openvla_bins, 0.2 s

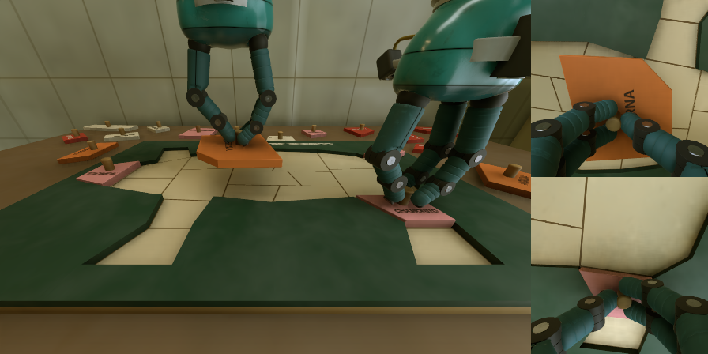R 147 12 188, -1 88 47, 98 -9 18, 2, tips 0 -10 145, 12 8 146, -12 11 146. L -38 -60 225, 0 88 48, -100 3 -6, 1, tips 0 9 146, 12 -10 147, -12 -9 147. Base. Head 0 28. Camera 132, 0 -88 -47

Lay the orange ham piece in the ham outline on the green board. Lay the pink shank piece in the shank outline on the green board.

128 128 128 128 128 128 10 128 125 128 128 130 128 128 130 128 128 128 128 128 128 128 0 128 128 128 128 128 128 128 128 128 128 128 128 128 128
